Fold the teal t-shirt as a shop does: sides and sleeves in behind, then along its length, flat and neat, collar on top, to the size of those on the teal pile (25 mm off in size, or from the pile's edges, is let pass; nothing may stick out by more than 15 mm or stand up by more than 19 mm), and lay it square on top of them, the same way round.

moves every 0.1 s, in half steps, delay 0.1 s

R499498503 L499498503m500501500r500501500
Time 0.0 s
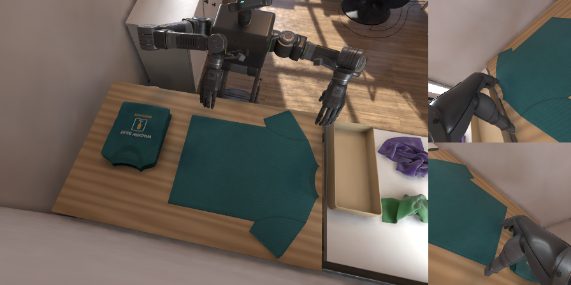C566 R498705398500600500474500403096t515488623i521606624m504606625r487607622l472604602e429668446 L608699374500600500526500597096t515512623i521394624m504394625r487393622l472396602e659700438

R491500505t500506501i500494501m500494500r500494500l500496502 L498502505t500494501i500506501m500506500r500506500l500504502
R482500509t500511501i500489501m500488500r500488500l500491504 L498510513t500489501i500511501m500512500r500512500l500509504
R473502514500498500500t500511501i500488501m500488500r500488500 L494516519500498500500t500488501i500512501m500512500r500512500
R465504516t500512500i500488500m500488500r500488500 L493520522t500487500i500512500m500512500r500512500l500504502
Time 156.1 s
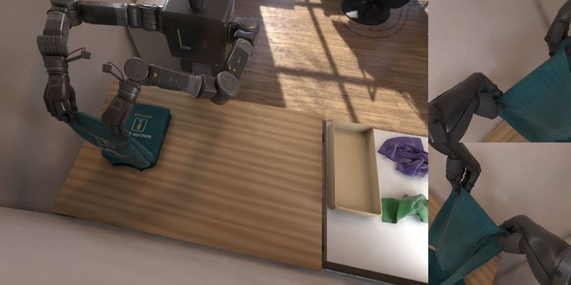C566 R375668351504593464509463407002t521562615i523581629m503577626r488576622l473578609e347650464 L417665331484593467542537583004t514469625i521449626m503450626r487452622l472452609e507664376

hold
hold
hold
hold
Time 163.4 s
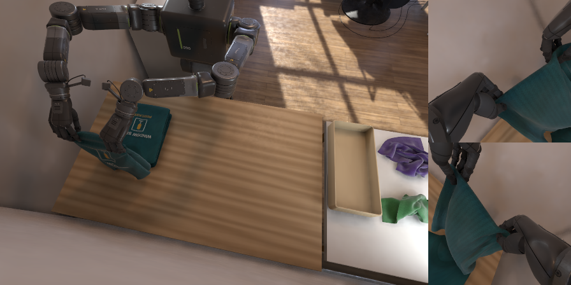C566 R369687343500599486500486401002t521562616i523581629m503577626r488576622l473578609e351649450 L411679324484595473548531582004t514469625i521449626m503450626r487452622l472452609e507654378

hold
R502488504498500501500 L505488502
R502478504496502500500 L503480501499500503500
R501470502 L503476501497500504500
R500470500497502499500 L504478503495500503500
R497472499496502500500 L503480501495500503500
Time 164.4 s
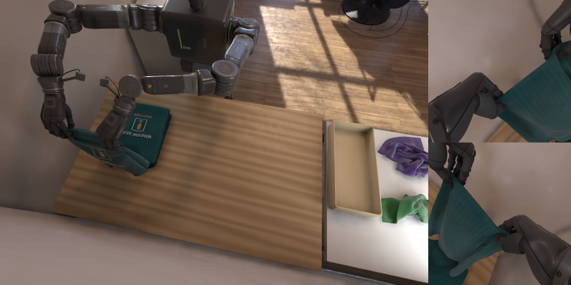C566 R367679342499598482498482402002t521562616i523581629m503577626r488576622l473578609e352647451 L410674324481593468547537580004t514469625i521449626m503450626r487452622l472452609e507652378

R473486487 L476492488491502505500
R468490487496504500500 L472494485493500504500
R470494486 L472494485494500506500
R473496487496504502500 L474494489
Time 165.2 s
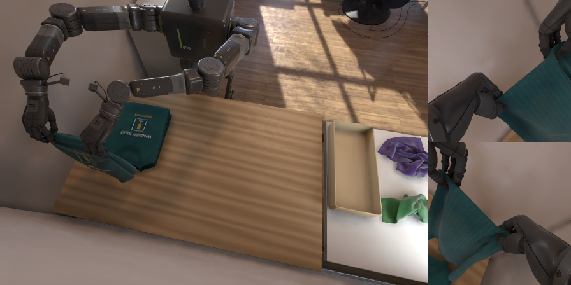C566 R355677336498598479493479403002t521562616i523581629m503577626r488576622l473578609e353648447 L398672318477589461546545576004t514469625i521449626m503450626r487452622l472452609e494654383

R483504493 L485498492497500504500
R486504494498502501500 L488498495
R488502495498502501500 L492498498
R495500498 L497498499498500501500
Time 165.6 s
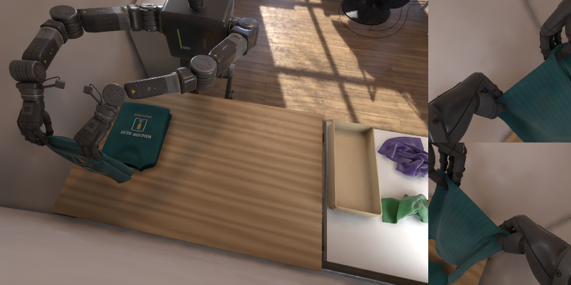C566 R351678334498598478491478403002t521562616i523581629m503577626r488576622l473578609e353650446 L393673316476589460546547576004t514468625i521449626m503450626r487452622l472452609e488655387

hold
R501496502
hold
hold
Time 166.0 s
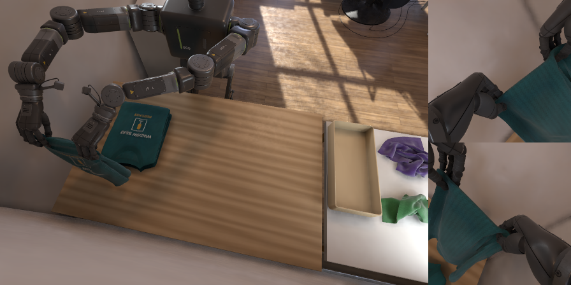C566 R350679334498597478491478403002t521562616i523581629m504577626r488576622l473578609e353650445 L392673316476588460546547575004t514468625i521449626m503450626r487452622l472452609e487656388

hold
hold
hold
hold
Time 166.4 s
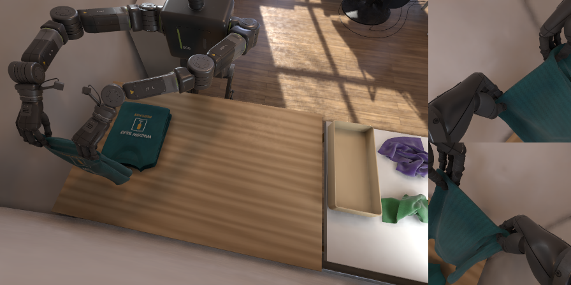C566 R350679334498597478491478403002t521562616i523581629m504577626r488576622l473578609e353650445 L392673316476588460546547575004t514468625i521449626m503450626r487452622l472452609e487656388

hold
hold
hold
hold
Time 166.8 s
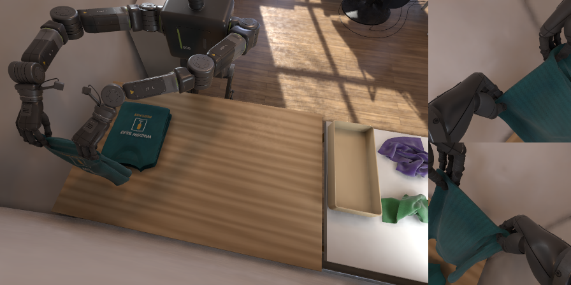C566 R350679334498597478491478403002t521562616i523581629m504577626r488576622l473578609e353650445 L392673316476588460546547575004t514468625i521449626m503450626r487452622l472452609e487656388

hold
R505502504 L508498502
R509510504 L513500502502498499500
R514514504 L514502501
R516516505503500501500e501496502 L517504502502498499500
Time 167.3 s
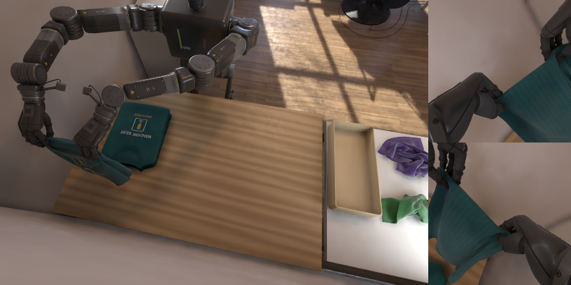C566 R351681334498597478491478403002t521562616i523581629m504577626r488576622l473578609e353651446 L393674316476589460546546576004t514468625i521449626m503450626r487452622l472452609e487656387

R516518505 L520506503502498499500e514494493
R520516503 L522506504504498498500e519496492
R521518505502500499500 L524506503
R522516504 L526508502504500500500
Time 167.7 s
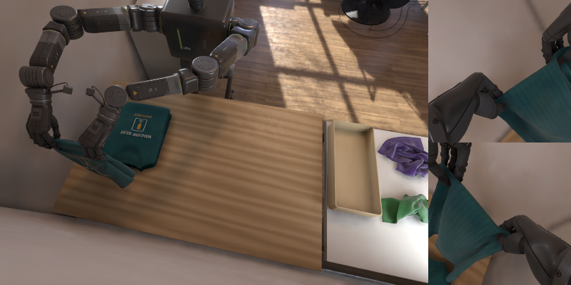C566 R354684334498598479491479403002t521562616i523581629m504577627r488576622l473578609e353650446 L396676316478590462546544577004t514469625i521449626m503450626r487452622l472452609e490655385

R524516503503498501500 L529510503505500497500
R526512502503498501500 L530506502505500497500
R527506504503498501500 L530502502504498498500
R527502504503496501500 L530500502504498498500
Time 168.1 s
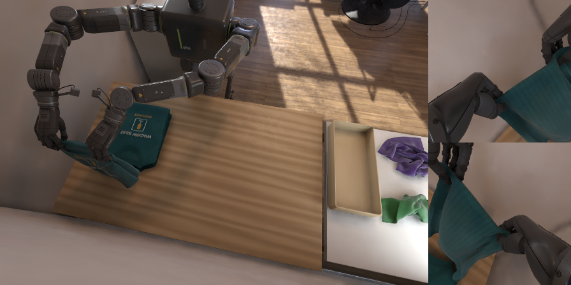C566 R360688334498598481493481402002t521562616i523581629m504577627r488576622l473578609e353650445 L402679316480591465546541579004t514469625i521449626m503451626r487452622l472452609e497656381

R526498502504496500500 L529498503504498498500
R526500502504496498500 L529498503504498500500
R523500501502496499500 L528498501504498500500
R522498502 L526498502504498498500
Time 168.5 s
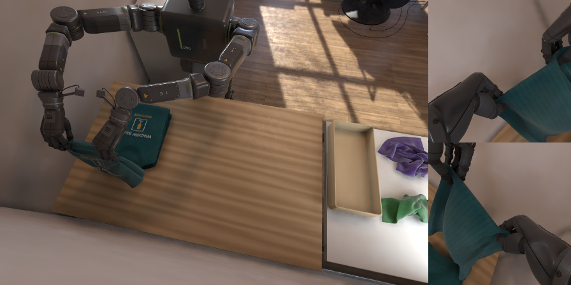C566 R364688334500599483496483402002t521562616i523581629m504577627r488576622l473578609e354650444 L406679317481592467546538580004t514469625i521449626m503451626r487452622l472452609e501656380

R518496504503498501500 L523496501504500498500
R515498503503498501500 L519496501
R511498503 L514496501
L510496502500498500500
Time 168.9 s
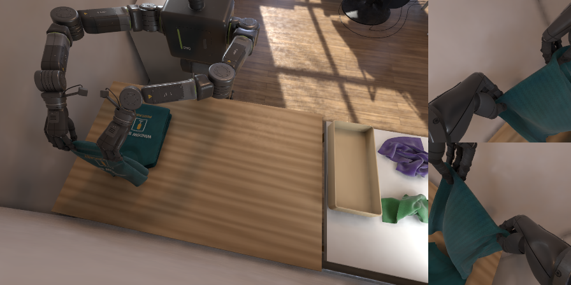C566 R367688334500599484497484401002t521562616i523581629m504577627r488576622l473578609e354649443 L410680317482593468546536581004t514469625i521449626m503451626r487452622l472452609e504656378

hold
hold
hold
hold
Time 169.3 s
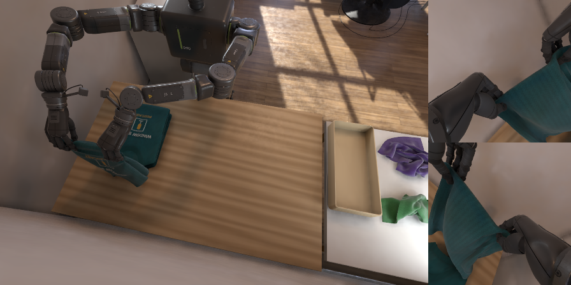C566 R367688334500599484498484401002t521562616i523581629m504577627r488576622l473578609e354649443 L410680317482593468546536581004t514469625i521449626m503451626r487452622l472452609e505656378

hold
hold
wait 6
R503498505500498500500 L506496503504508498500
R504498507503498501500 L506496506507516496500
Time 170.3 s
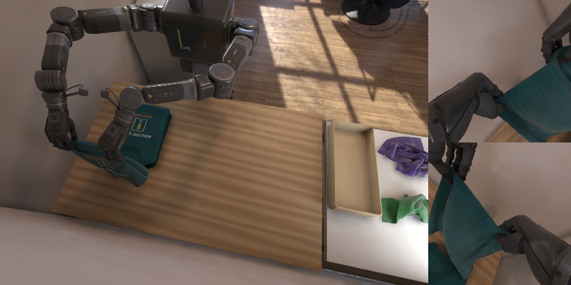C566 R368688334500599484498484401002t521562616i523581629m504577627r488576622l473578609e354649443 L410680317482593469546536581004t514469625i521449626m503451626r487452622l472452609e505656378

R503498510503498501500 L506496508509520495500e503496501
R504496512503496501500e497506499 L507496510510524493500e503488501
R503496514504496500500e497498504 L508498511511528492500e500488504
R503494514504496500500 L505496513510528493500e496496502
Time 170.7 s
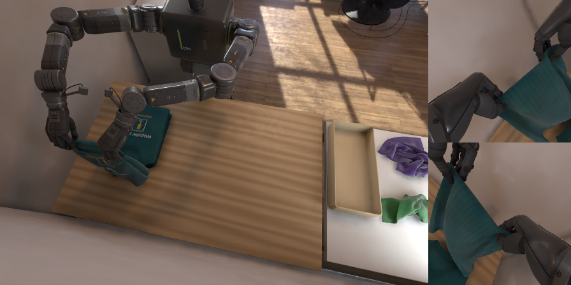C566 R368688336500599486500486401002t521562616i523581629m504577626r488576622l473578609e354650444 L410680318483596477558529576004t514469625i521449626m503451626r487452622l472452609e506655378

R503500514 L507502512510522493500e490504503
R503498514503498501500 L507502512508518494500e488500502
R500498513 L505504513508516494500e488504504
R500494513503500501500 L503500514506516494500e487498505
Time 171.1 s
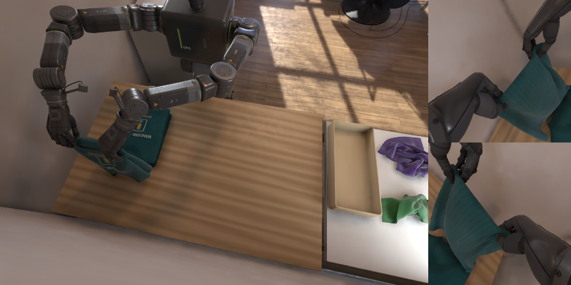C566 R368688338500599489502489401002t521562616i523581629m504577626r488576622l473578609e354649445 L411681321485598486572520566004t515468625i521449626m503451626r487452622l472452609e505655378

R502498512504500500500 L504504512504514495500e488498504
R503500510 L506506508504510495500e492494506
Le490498503
hold
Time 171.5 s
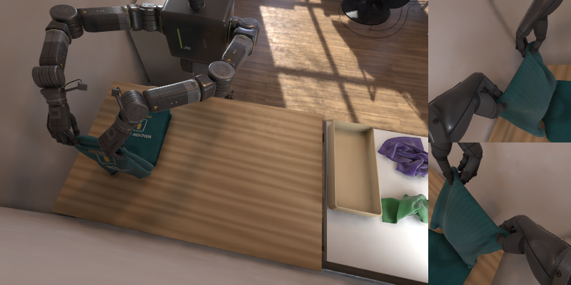C566 R368688340500600491503491400002t521562616i523580629m504577626r488576622l473578609e353649446 L411683323488599491579515560003t515468625i521449626m503451626r487453622l472452609e504654379

R502494504 L504494503500502500500
hold
hold
hold
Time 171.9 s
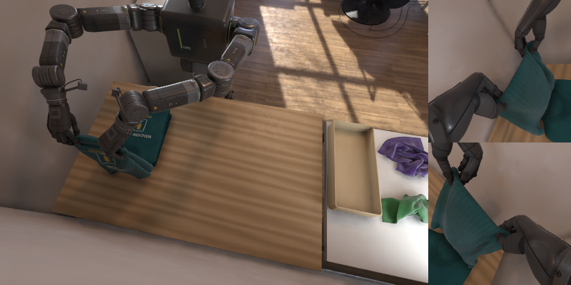C566 R368688340500600491503491400002t521562616i523580629m504577626r488576622l473578609e353649446 L411683323489599492579514559003t515468625i521449626m503451626r487453622l472452609e503654379

hold
hold
hold
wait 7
R504500512 L507500512500498500500
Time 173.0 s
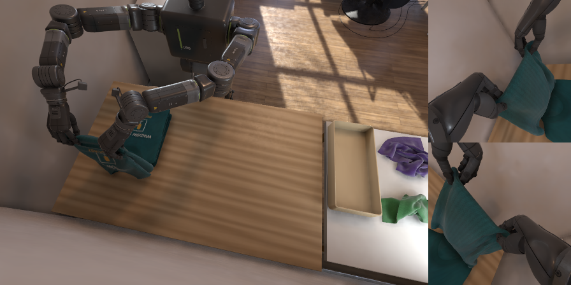C566 R368688340500600491503491400002t521562616i523580629m504577626r488576622l473578609e353649446 L411683323489599492580514559003t515468625i521449626m503451626r487453622l472452609e503654379

R505502522501498502500 L508504523
R504502529 L510508531501498497500
R504502534 L509510534
R505504536502500499500 L510512536501498497500e518492495
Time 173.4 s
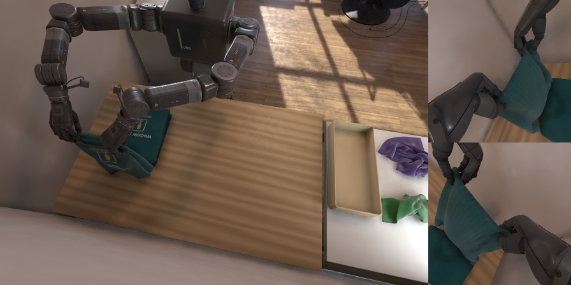C566 R369689345500600492504492400002t521562616i523580629m504577626r488576622l473578609e352649449 L411685328490599492579513560003t515468625i521449626m503451626r487453622l472452609e506655378

R506506537 L511514537504496498500
R507510539502498499500 L510516540504496498500
R508510541e488500533 L511518542502496499500
R507512544e487504536 L512520544500494500500
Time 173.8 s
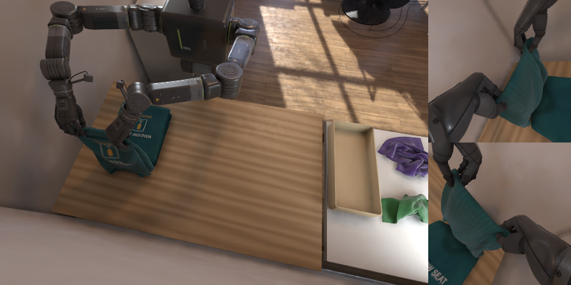C566 R370692352501600493505493400002t521562616i523580629m504577626r488576622l473578609e349652455 L413689336491599493577511562003t515468625i521449626m503451626r487453622l472452609e511654377

R508514545 L513522545500492500500
R509520547 L512526548502492499500
R507522548503500501500 L512528548502490499500
R507522548 L512530548500490500500
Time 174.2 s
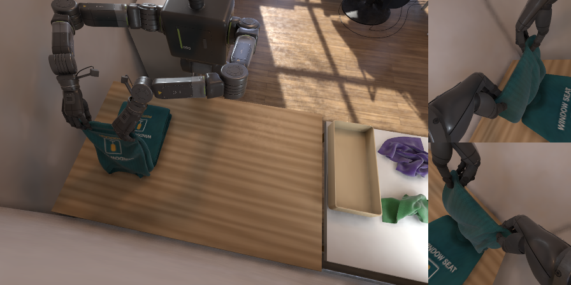C566 R371696362500600493505493400002t521562616i523581629m504577626r488576622l473578609e346654463 L414694345492599493574511567003t515468625i521449626m503451626r487453622l472452609e515653375

R510524549 L512530548500492500500
R511528551 L513532550502492499500
R510528549 L513534550502490499500
R510530549 L513536550499490498500
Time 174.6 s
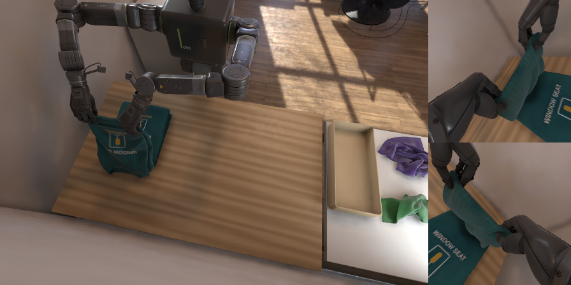C566 R372702372500600494505494400002t521562616i523581629m504577626r488576622l473578609e344658471 L416701355492599492569511571003t515468625i521449626m503451626r487453622l472452609e517654375

R512530548 L512534548499490498500e494502501
R511530546502502499500 L513534545502492499500e494500501
R511528546 L513534545502494499500
R512530544 L513536545502492499500
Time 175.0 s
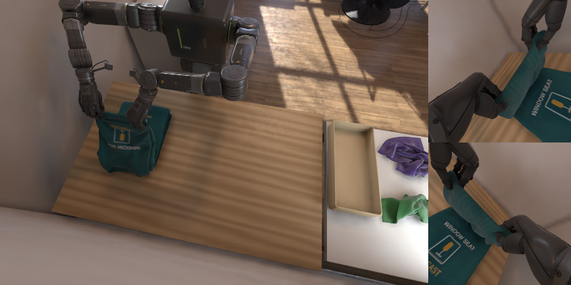C566 R374708381500600495504495400002t521562616i523581629m504577626r488576622l473578609e343663480 L418708365493599492564511576003t515469625i521449626m503451626r487453622l472452609e516655375

R512532544501502502500 L512536544502492499500
R511530542 L513534541502494499500
R510530540502502499500 L512532539502494499500
R510530536 L511530537500494500500
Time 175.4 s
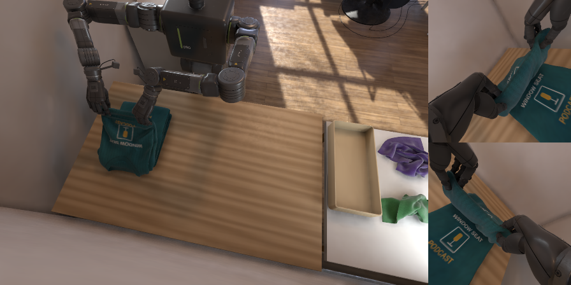C566 R376716390500600495503495400002t521562616i523581629m504577626r488576622l473578609e343667487 L420716373494599492561510579004t515469625i521449626m503451626r487453622l472452609e515658375

R509528534 L510532536500494500500
R508526532500502500500 L511530533
R510526531 L510528531501496497500e486506503
R508524528e505516527 L510526527501494497500t505459480
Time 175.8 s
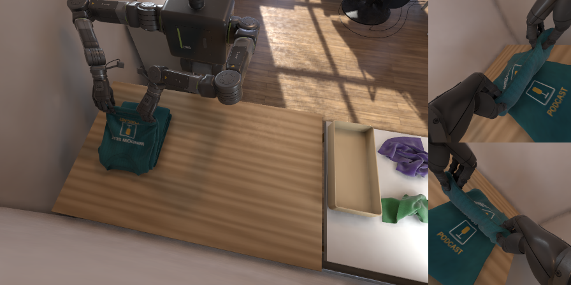C566 R377722396500600496502496400002t521562616i523581629m504577626r488576622l473578609e344670494 L421723380494599492558510581004t515469625i521449626m503451626r487453622l472452609e512662375

R509522525e505516522 L509524525
R508520523501502502500e506514520 L509524522502496499500
R508514519e507508517 L508516519
R506508511 L507510512
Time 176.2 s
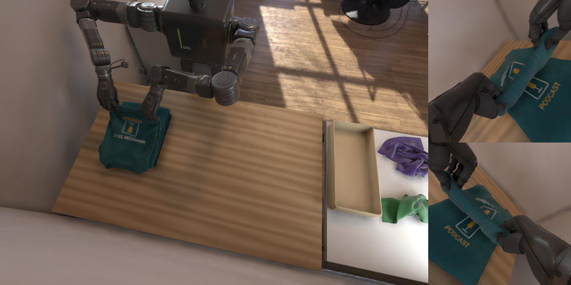C566 R379728402499600496501496400002t521562616i523581629m504577626r488576622l473578609e345673499 L422728385495600492555509583004t515469625i521449626m503451626r487452622l472452609e509665376

hold
R503498501
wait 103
R504502507 L506504506500498500500
R507508512 L507510512498498501500
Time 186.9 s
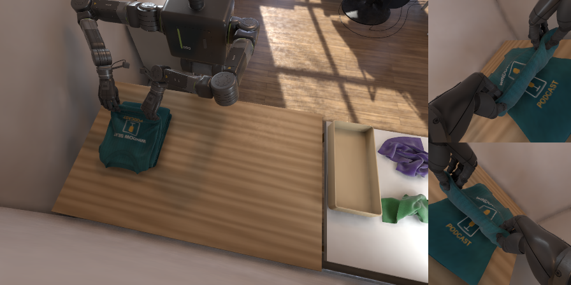C566 R379728402499600496501496400002t521562616i523581629m504577626r488576622l473578609e345673500 L422729386495600492555509583004t515469625i521449626m503451626r487452622l472452609e508665376

R507512517 L509514518496498502500
R508514519499502498500 L510516519e494524501
R509516522 L512518523496498502500e496540500
R509520522498502501500 L510520524e496554502
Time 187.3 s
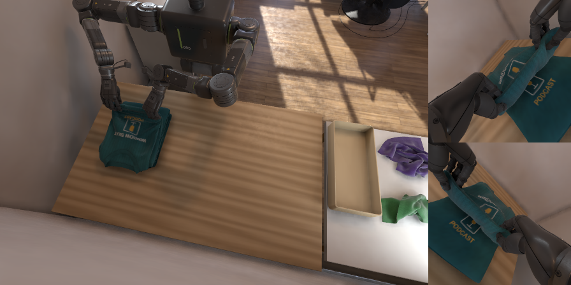C566 R380731405500600496501496400002t521562616i523581629m504577626r488576622l473578609e346674502 L423731389494599490554511584004t515469625i521449626m503451626r487452622l472452609e508668376

R510520524 L511520526496498502500e496558505
R511522526 L511522526495496503500e495560507
R510522527497502499500 L510524528496496505500e494560510
R510522527 L510524528497498504500e495560512
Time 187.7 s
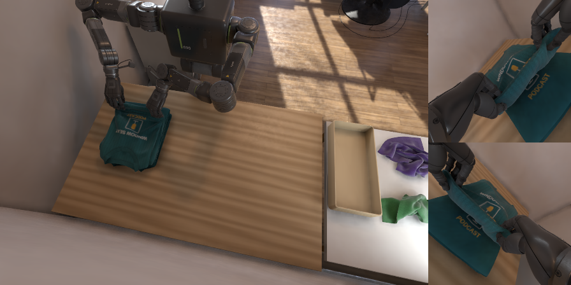C566 R381737411499600495500495400002t521562616i523581629m504577626r488576622l473578609e348676508 L425737394492599487551516584004t515469625i521449626m503451626r487452622l472452609e507682377

R509522525 L511524526496498502500e496560514
R509522522500502500500 L510522524496496502500e495558516
R509518520498502501500 L509520522496496502500e495550516
R508516519 L508518519496498502500e495540516
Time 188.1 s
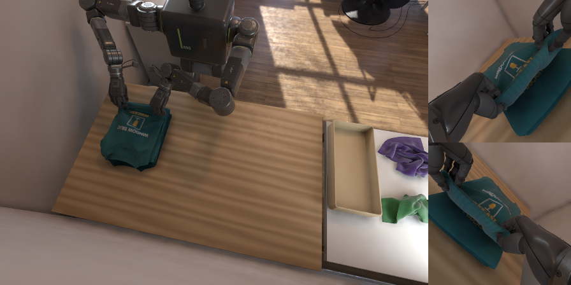C566 R383741415500600494499494400002t521562616i523581629m504577626r488576622l473578609e350677511 L426741399491598484550518585004t515469625i521449626m503451626r487452622l472452609e507692379

R507514517499502498500 L507516517496498502500e496534514
R507510512 L507512514e496530514
R505506509 L506508508
hold
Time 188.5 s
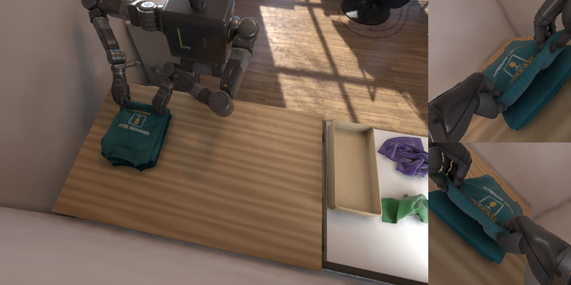C566 R384745419500600493498493400002t521562616i523581629m503577627r488576622l473578609e351677515 L427744402490598482548521585004t514469625i521449626m503451626r487452622l472452609e506699382

hold
hold
hold
Rt494471508i498496497m501498499r500501500l500501500 L505500504t504464484i498518491m502508495r500497501l499496501e498510505
Rt493437506i497502495m501504498r500506500l500506500 L506500506t502487495i500496500m500489500r499485502l496483503e500518509
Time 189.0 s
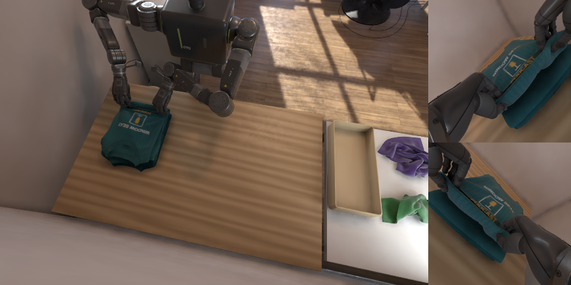C566 R384745419500600493498493400003t521561616i523581629m504577626r488576622l473578609e351677515 L427745402490598481548521585004t515469625i521449626m503451626r487452622l472451609e506700382

Rt494430502i497508494m501511498r500512500l500512500 L506500506t500516500i500471501m499468500r499469502l498465501e502522508
R504496498498500501500t498455499i499513498m500513500r500512500l500512499e500494500 L506498506t500529500i500468500m501465501r499464499l502469500e502520508
Rt500491500i500508501r500508500 L505498504t500534499i499472498m502473498r501475498l504479498e501520511
Rt500508502i501503502 L505498504t500518499i500483498m502486498l503489497e501520511
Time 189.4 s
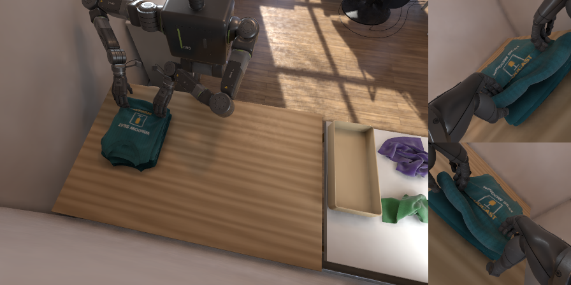C566 R383745419499600493498493400080t515494622i520588624m504588625r488588622l473590609e351677515 L428745404490598482548521585052t515486625i521421627m503419627r486419624l471417611e507704383

R504498498t500510502 L505500504t500505499i500493499m501495499r501495499l501493498e501520511
L505500504t500499500e501520511
L504498503t500498500e501518511
L504498503e501518511
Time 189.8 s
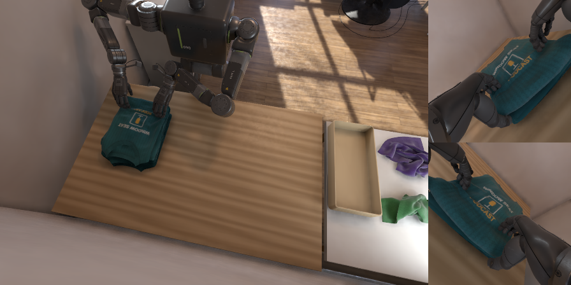C566 R384745419500600493498493400071t515504624i521589625m504590625r488589622l473589609e351677515 L429745405490598482548521585071t515497624i521410625m504410625r487411622l473409609e508708385

L505498504e501518511
L505498504e501518511
L505498504e501518511
L505500504e499518512
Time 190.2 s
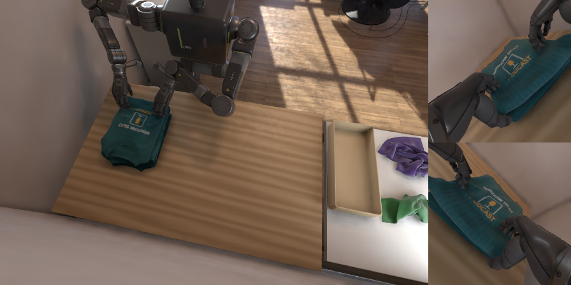C566 R384745419500600493498493400071t515504624i521589625m504590625r488589622l473589609e351677515 L429745406490598482548521585071t515496624i521410625m504410625r487411622l473409609e509712387

R502496499 L504498503e499518512
L504498503e499518512
L505498504e500518513
L506500503e500518513
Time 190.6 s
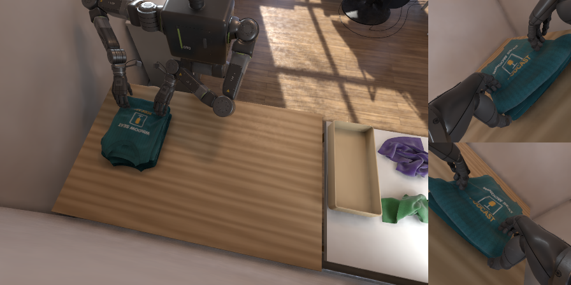C566 R384744419500600492498492400071t515504624i521589625m504590625r488589622l473589609e351677515 L430744407490598482548521585070t515496624i521410625m504410625r487411622l473409609e510717390

L504498503e500516513
L504498503e500514513
L505498504
L505500504
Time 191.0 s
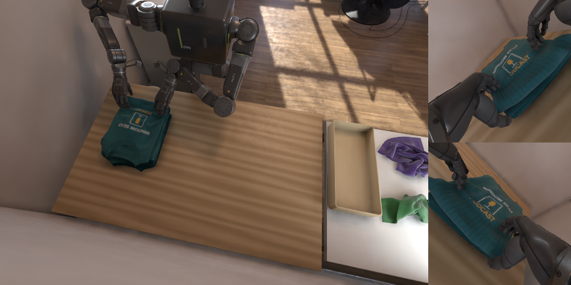C566 R384744419500600493498493400071t515504624i521589625m504590625r488589622l473589609e351677515 L431744408490598482548521585070t515496624i521410625m504410625r487411622l473409609e510719392

hold
hold
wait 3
R503498496 L503500494
hold
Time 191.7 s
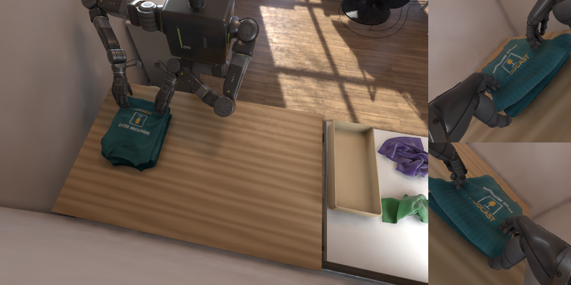C566 R384744419500600493498493400071t515504624i521589625m504590625r488589622l473589609e351676515 L431744409490598482548521585070t515496624i521410625m504410625r487411622l473409609e510720393

R503500496
R503500496
hold
hold
